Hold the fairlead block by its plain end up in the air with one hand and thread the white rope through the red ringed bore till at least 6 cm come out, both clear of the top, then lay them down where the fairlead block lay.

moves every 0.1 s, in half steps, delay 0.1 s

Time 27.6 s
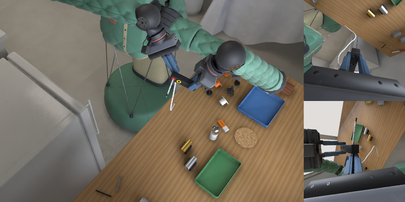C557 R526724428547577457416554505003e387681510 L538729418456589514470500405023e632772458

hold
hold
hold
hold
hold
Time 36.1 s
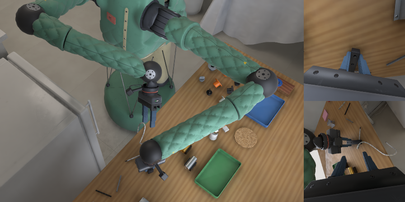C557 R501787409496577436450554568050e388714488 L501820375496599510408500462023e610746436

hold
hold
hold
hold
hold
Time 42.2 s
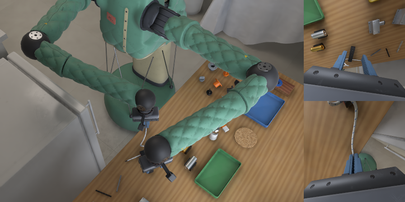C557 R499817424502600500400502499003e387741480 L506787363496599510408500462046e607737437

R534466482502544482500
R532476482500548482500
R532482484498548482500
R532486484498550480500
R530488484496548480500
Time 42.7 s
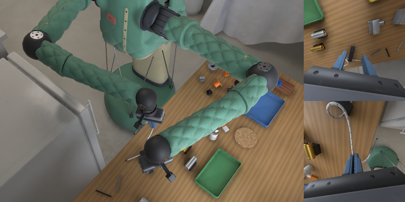C557 R508810419517598497410517540003e387742480 L506787362496599510408500462046e607737437

R530492482494548482500
R530496482492548484500
R530500482490548484500
R528502482490548484500
R530504480488550484500
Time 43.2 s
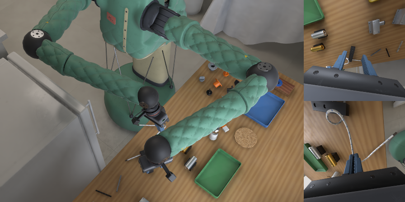C557 R516810413528594480441533573003e389739480 L506787363496599510408500462046e607737437

R528510480488548486500
R528516478486546488500
R526522476486546490500
R520526480488536494500
R512526484492526496500e532528488
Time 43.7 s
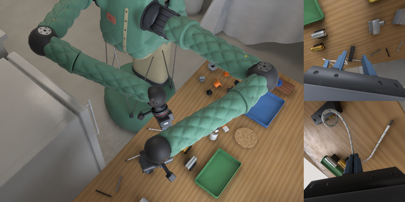C557 R524815407525587458480547586003e399734479 L506787363496599510408500462046e607737437

R508518492496514496500e516550486
R502512496e504552488
Re504534492
R500498502
hold
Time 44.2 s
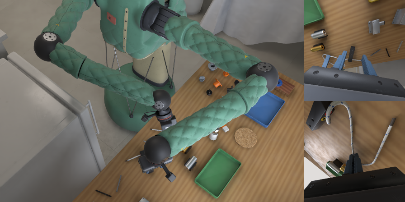C557 R525819404522586454489550586003e399741477 L506787362496599510408500462046e607737436

hold
R498498502500500500513
hold
hold
R500496504
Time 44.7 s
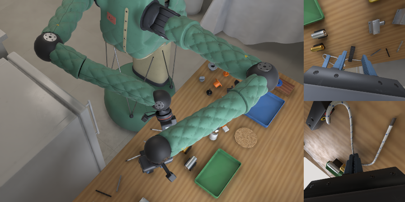C557 R525819404522586454489550586016e399741477 L506787362496599510408500462046e607737436

R500494504
R498486508
R494474514
R486452524
R480430532500500500520
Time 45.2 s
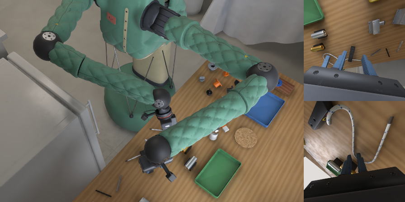C557 R525817405522586454489550586016e398740478 L506787362496599510408500462046e607737436

R474412538
R470404536500500500534e470454520
R472408532
R476420528
R482442520
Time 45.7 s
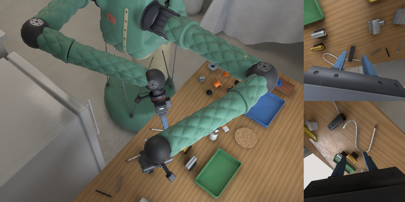C557 R517793415523586453489550586050e387725484 L506787363496599510408500462046e607737437

R490464514
R494482508
hold
hold
hold
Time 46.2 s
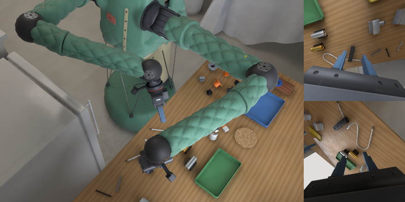C557 R515787417522586454489550586050e385723486 L506787362496599510408500462046e607737436

hold
hold
hold
hold
hold
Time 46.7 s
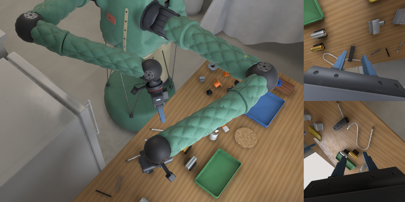C557 R515787417522586454489550586050e385723486 L506787363496599510408500462046e607737436

hold
